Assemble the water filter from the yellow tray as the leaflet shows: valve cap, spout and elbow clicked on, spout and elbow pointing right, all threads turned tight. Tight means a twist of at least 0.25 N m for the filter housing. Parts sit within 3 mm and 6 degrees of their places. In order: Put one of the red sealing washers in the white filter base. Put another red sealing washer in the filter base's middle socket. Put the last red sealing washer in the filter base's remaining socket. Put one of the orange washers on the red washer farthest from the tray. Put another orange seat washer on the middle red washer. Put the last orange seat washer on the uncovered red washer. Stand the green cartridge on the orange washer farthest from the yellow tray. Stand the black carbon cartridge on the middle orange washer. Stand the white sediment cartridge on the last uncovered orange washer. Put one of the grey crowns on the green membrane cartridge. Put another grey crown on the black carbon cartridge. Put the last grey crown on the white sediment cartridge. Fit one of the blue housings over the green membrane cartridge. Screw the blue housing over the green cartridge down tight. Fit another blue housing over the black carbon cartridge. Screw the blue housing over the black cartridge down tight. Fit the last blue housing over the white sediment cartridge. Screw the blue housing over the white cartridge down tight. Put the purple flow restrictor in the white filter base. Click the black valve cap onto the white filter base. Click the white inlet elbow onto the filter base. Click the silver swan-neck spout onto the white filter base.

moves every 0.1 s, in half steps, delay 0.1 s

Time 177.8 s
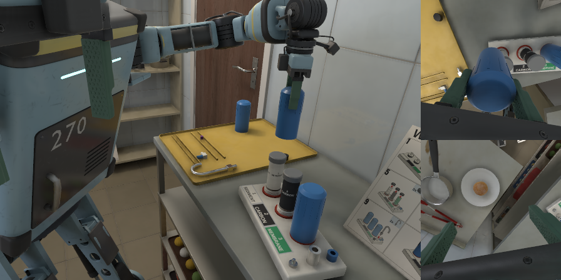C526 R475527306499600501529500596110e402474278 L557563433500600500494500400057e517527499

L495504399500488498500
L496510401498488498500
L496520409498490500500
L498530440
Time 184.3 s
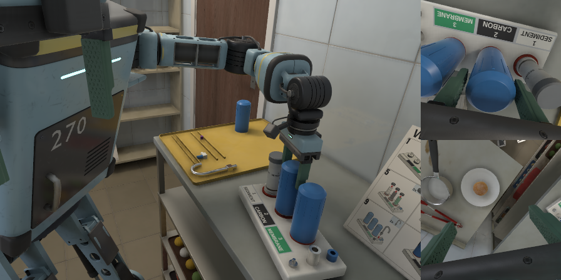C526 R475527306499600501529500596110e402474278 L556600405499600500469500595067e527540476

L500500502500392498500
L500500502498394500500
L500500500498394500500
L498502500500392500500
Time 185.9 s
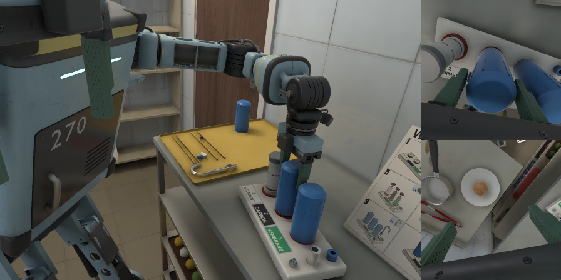C526 R475527306499600501529500596110e402474278 L556601404500600500542500409067e526543476

L500500500500394500500
L500500498498392500500e500502500
L502500498500400500500
L500500500500440500500
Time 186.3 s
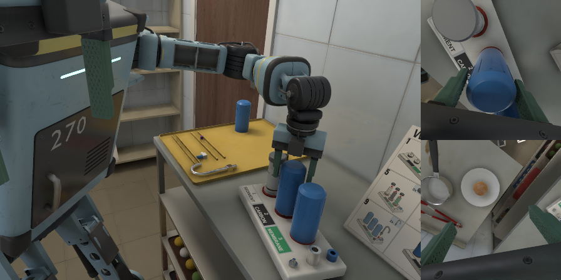C526 R475528306499600501529500596110e402474278 L556600404500600500595500468067e526544476

L500502500500478500500
hold
L500500500500500500480
L500500500500502500500
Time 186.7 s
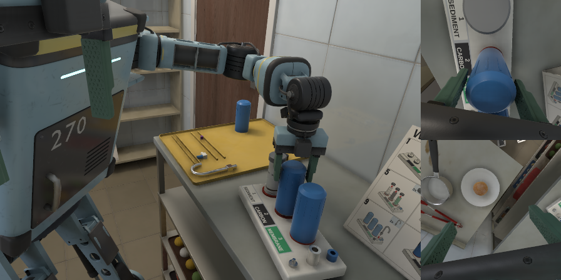C526 R475527306499600501529500596110e402474278 L556601404500600500600500495067e526545475

hold
hold
L500500500500508500500
L500500500500544500500
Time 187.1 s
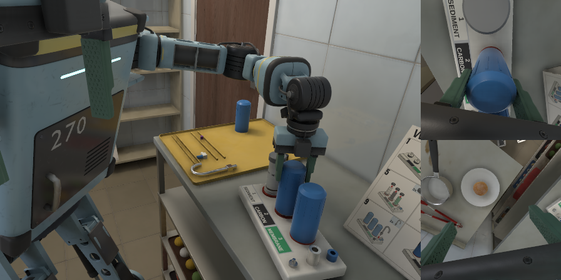C526 R475527306499600501529500596110e402474278 L556601404500600500600500495058e526545475

L500500500500584500500
L500500502500600500500
L500500502500604500500
L500500502500604500500
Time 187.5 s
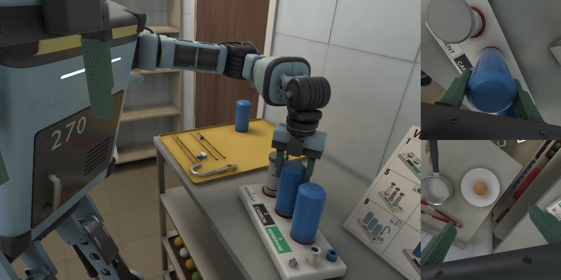C526 R475527306499600501529500596110e402474278 L556601404500600500584500445058e526544476

L500500502502604500500e502488500
L500500502502604500500
L500500502502606500500
L500500502502606500500
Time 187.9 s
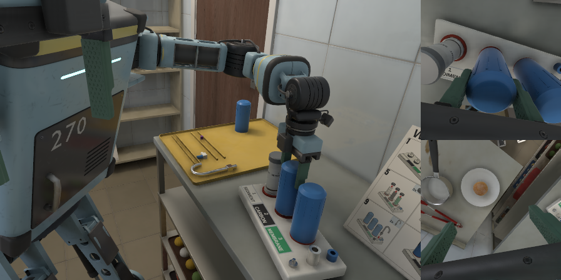C526 R475528306499600501529500596110e402474278 L556601404500600499520499402058e526543476

L500500502502604500500
L500500502502606500500
L500500502502606500500
L502500502502604500500
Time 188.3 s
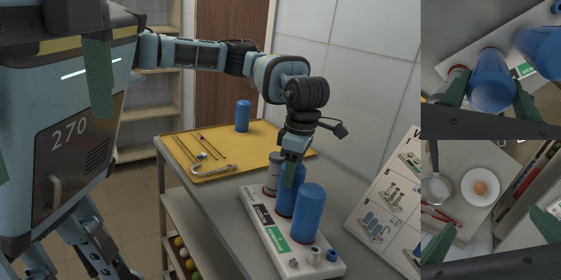C526 R475527306499600501529500596110e402474278 L556601405500600499443499418058e526543477

L502500502502604500500
L502500500502604500500e501488494
L502500500502604498500
L502500500502604498500
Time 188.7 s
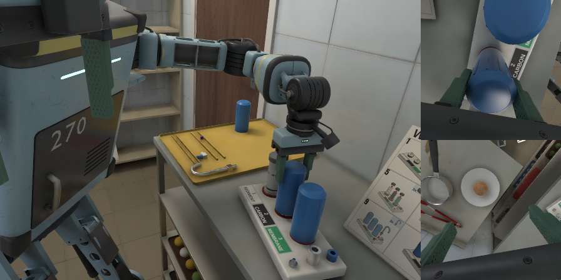C526 R475527306499600501529499596110e402474278 L556601405499600499401499483058e526541477

L502500500502604498500
L502500500502606498500
L502500500502604498500
L500500500502604498500
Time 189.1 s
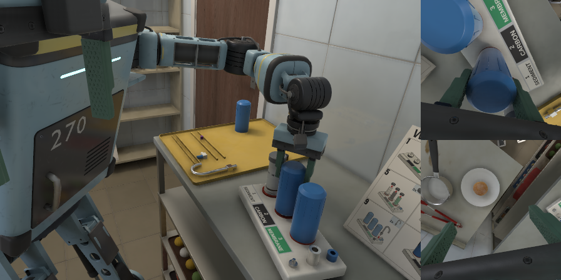C526 R475528306499600501529500596110e402474278 L556601405499600499420500559058e526541476

L500500500502606498500
L500500500502606498500
L500500500502604498500
L500500500500604498500e502490498
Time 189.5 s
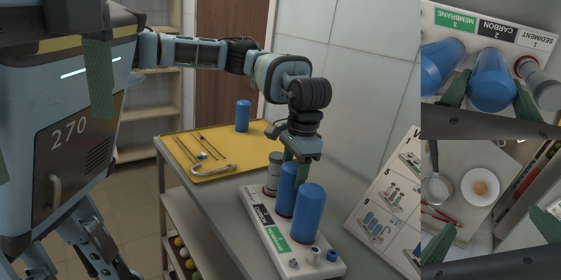C526 R475527306499600501529500596110e402474278 L556601404499600500487500599058e526541476

L500500500500604498500
L500500500500604498500
L500500500500596500500
L500500500500560500500
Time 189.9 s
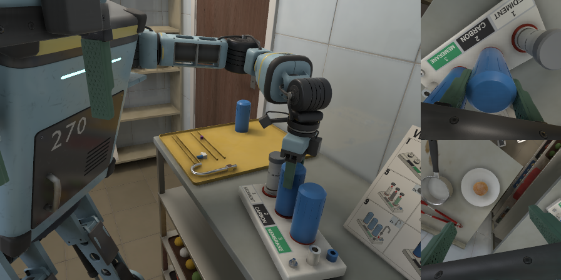C526 R475528306499600501529500596110e402474278 L556601404499600500561501579058e527539476

L500500500500522498500
hold
hold
L500500500500498498510
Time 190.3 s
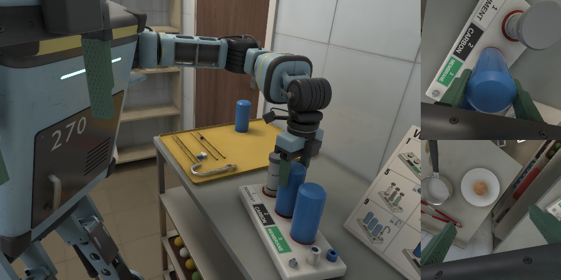C526 R475527306499600501529500596110e402474278 L556601404499600500581500559058e527540475

L500500500500498498509
hold
L500498500500500500500
L502500500500494500500
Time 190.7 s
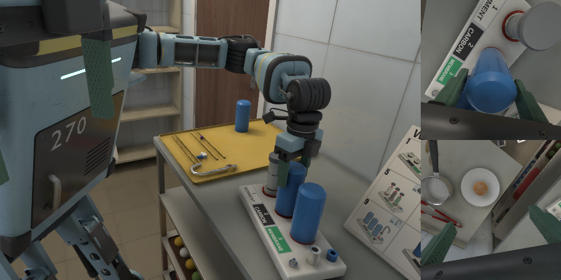C526 R475527306499600501529500596110e402474278 L556601404500600500580500560067e527539476

L502500500500456500500
L500500502500416500500
L500500502500398500500
L500500502500396500500e500498500
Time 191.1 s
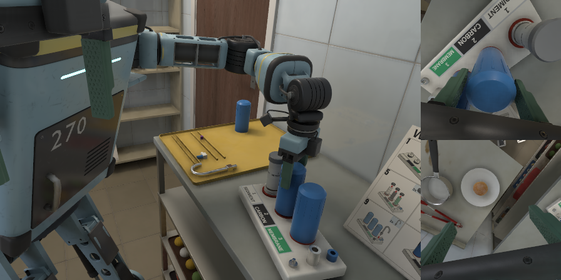C526 R475527306499600501529500596110e402474278 L556601404500600500556500583067e527540476

L500500500500396500500
L500500500500396498500
L500502502500396498500
L500500500498396500500
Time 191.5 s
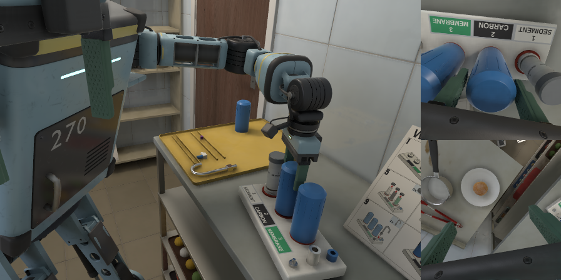C526 R475527306499600501529500596110e402474278 L556601405500600501481499598067e527540476

L500500500498394500500
L500500502500394500500
L498500502500396500500e500496502
L498500500500396498500
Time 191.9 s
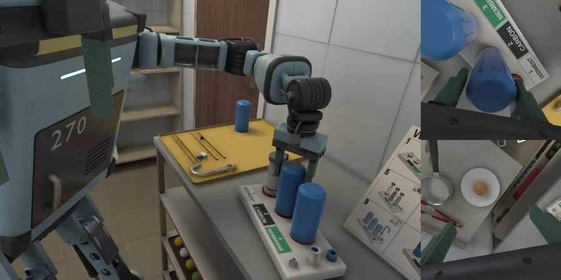C526 R475527306499600501529500596110e402474278 L556601405499600500416499554067e526541476

L500498500500394498500
L500500500500394500500
L500500500498396500500
L498500498498396498500
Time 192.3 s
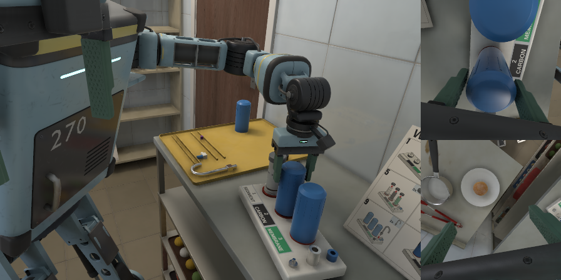C526 R475528306499600501529500596110e402474278 L556601405499600500402499478067e526541476

L498500500500396500500
L498500500500394500500e500500498
L500500498500394500500
L500500498500396500500
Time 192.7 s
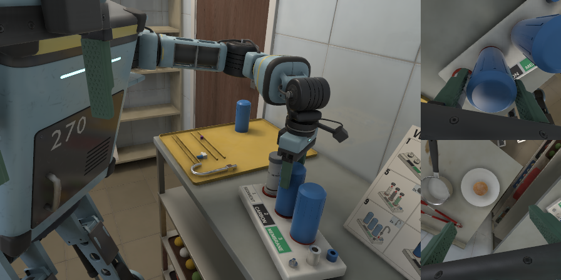C526 R475527306499600501529500596110e402474278 L556601405500600500448500415067e526543476

L500502500500396500500
L500500500500396498500
L500500500500396498500
L500500498500394500500e500500498
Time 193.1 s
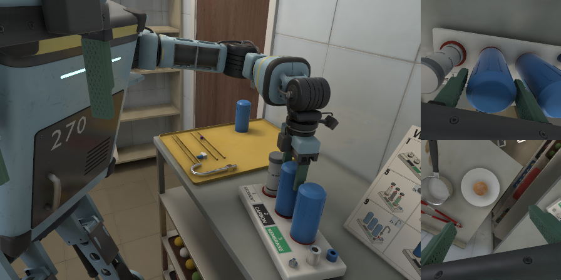C526 R475527306499600501529500596110e402474278 L556601405500600500524500403067e526544476

L500500498500394500500
L500500498500394500500
L500502500500396500500
L502500500500404500500
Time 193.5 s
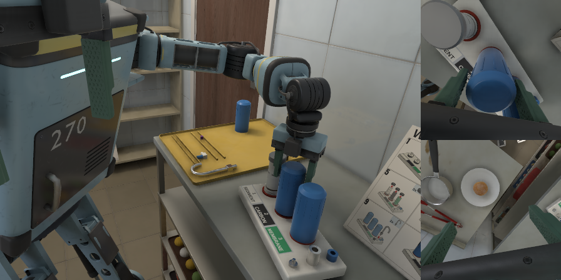C526 R475527306499600501529500596110e402474278 L556601404500600500587500450067e526545475

L502500500500440498500
L500500500
L498500500500498500500
L500500500500500500480
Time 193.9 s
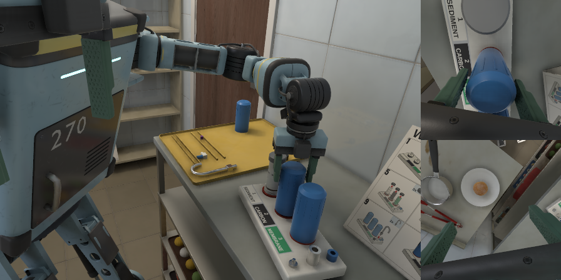C526 R475527306499600501529500596110e402474278 L556601404500600501600500495067e526546475

hold
hold
hold
L500500500500508500500
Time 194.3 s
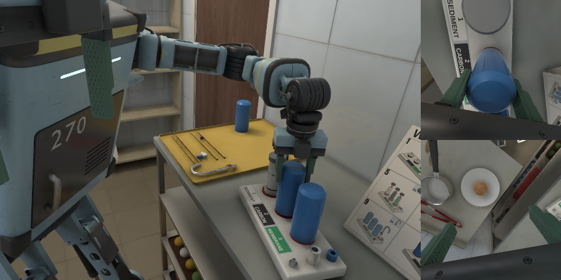C526 R475527306499600501529500596110e402474278 L556601404500600501600500495058e526546475

L500500500500544502500
L500500500500584502500e502490502
L498500502500602502500
L498500502500604502500
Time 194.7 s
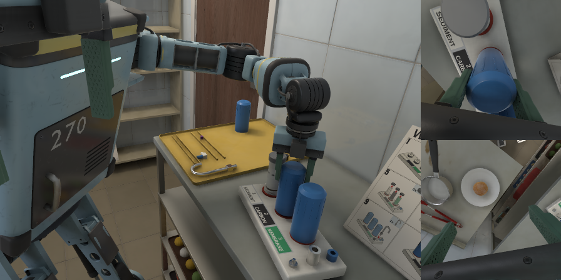C526 R475528306499600501529500596110e402474278 L556601404501600500593500462058e526545476

L500500502502604502500
L500500502502604502500
L500500502502604502500
L500500502502606502500
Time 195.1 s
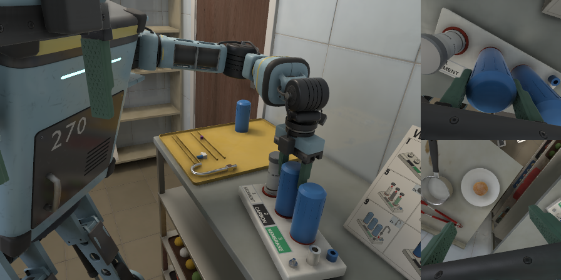C526 R475527306499600501529500596110e402474278 L556601404501600499539499408058e526544476

L500500502504604503500e501488496
L500500502504604501500
L500500502502606500500
L500500502502606500500
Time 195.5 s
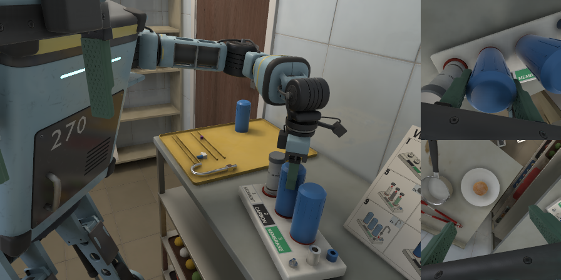C526 R475527306499600501529499596110e402474278 L556601404500600499461499408058e526542477

L502500502502604500500
L502500502502604498500
L502500502502606498500
L502500500502604498500
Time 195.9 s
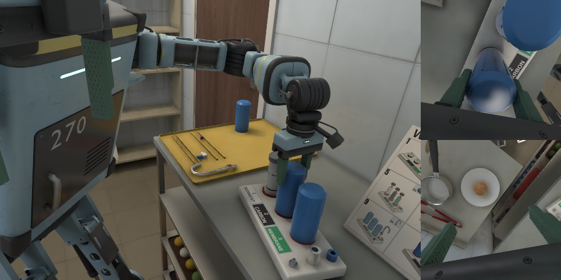C526 R475528306499600501529500596110e402474278 L556602405499600499407499464057e526542477

L502500500502606498500
L502500500502606498500e503488496
L502500500502604498500
L502500500502604498500
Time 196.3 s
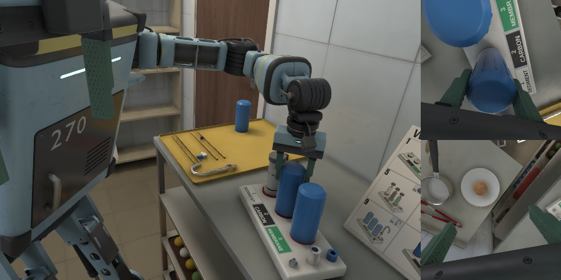C526 R475528306499600501529500596110e402474278 L556602405499600499409499542057e526541476

L502500500502606498500
L500500500500606498500
L500500500500606498500
L500500500500604498500
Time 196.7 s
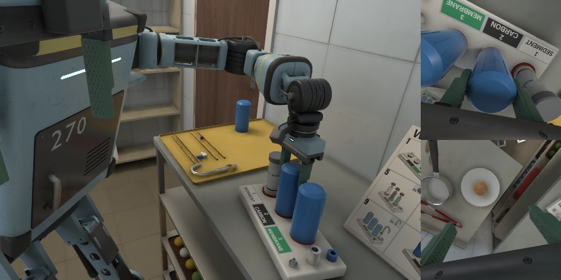C526 R475527306499600501529500596110e402474278 L556602405499600500467500594057e527541476

L500500500500604498500
L500500500500604500500
L500500500500606500500e500490498
L500500500500598500500
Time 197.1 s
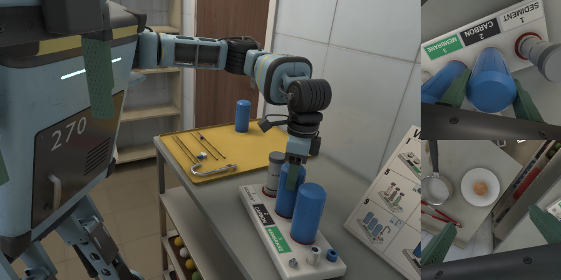C526 R475527306499600501529500596110e402474278 L556602404499600500544500590057e527540476

L500500500500560500500
L500500500500520500500
L500500500500504500500
hold
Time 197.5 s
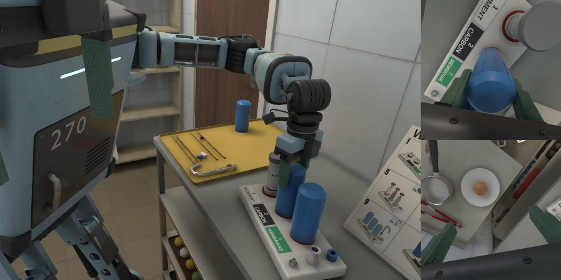C526 R475528306499600501529499596110e402474278 L556602404500600500580500560057e527539475

L500500500500500500510
L500500500500500500509
hold
hold
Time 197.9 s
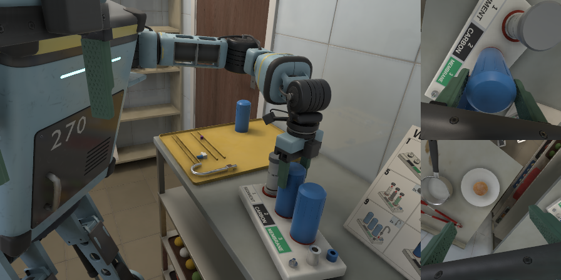C526 R475527306499600501529500596110e402474278 L556602404500600500580500560067e527539475

L500500500500492500500
L500500500500456500500
L500500500500418500500
L502500502500400498500
